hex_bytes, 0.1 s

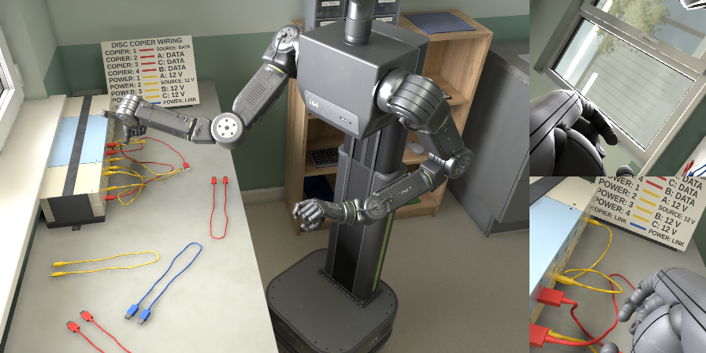R -438 856 1286, -29 96 -2, 6 4 100, 13, tips 14 21 91, 14 57 91, 6 36 63, -8 34 55, -18 33 50. L 91 850 889, -80 50 -33, 54 84 -6, 13, tips 14 -22 91, 14 -57 91, 5 -37 62, -9 -34 56, -18 -33 50. Base. Camera 1783, 0 62 79, 100 -1 0

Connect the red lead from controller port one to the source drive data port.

800800800800800800D72800800800800800800800800800800800800800800800800800800800800800D62800800800800800800800800800800800800800800800800800800
